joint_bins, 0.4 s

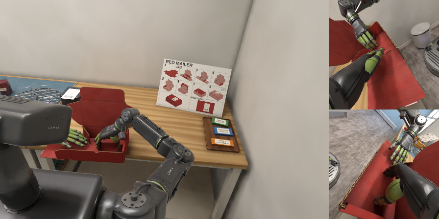R joints 69 25 -69 81 94 -69 -44, 496 -9 836, 1 2 -100, -4 100 2, 80, tips 16 -3 124, 21 93 126, 4 92 125, -13 95 122, -27 95 107. L joints 62 51 -67 84 113 -67 -67, 489 204 812, 1 -13 -99, -6 99 -13, 30, tips 55 -104 74, 27 -144 97, 4 -153 102, -17 -144 98, -40 -123 85. Torso joints 339. Base. Camera -213 -273 1587, 82 1 -57, 7 -100 7

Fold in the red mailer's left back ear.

128 128 128 128 128 128 128 209 128 128 128 128 128 128 128 128 128 128 128 128 128 128 128 132 113 125 122 121 130 136 80 128 128 128 128 128 128 128 128 128 128 128 128 128 128 128 128 128 128 128
